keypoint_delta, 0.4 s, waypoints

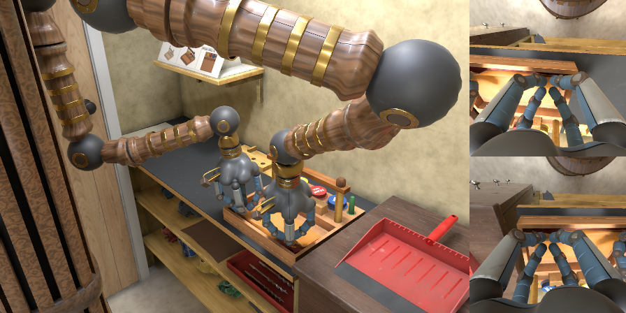R 110 668 833, 4 99 13, 7 -13 99, 15, tips 0 -18 178, 17 -1 178, 0 16 179, -16 1 177. L -8 671 978, 14 99 0, -99 14 6, 16, tips 0 19 178, 16 1 178, 1 -17 177, -16 0 177. Base. Camera 1531, -2 46 89, 100 5 0

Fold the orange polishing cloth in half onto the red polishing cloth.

R501497501497500487499498509t500495500i506500502m500507501r493499501 L500498500490501500510498499t500504501i507499501m499493501r493500501 B500500500
